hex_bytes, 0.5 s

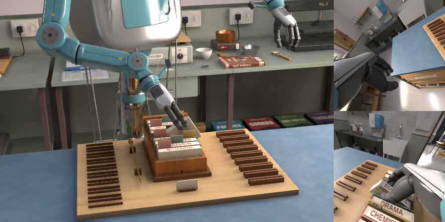R 30 551 1352, 52 85 8, 16 0 -99, 30, tips 15 25 125, 21 69 125, 4 69 125. L 423 409 1728, 0 100 0, -63 0 78, 29, tips 15 -25 124, 21 -69 125, 4 -69 125. Base. Camera 690, -1 36 93, 100 3 0

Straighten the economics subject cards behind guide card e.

800800800800800800D268038628007FF7A78018007B6801800800800800800800B1B800800800800800800800800800800800800
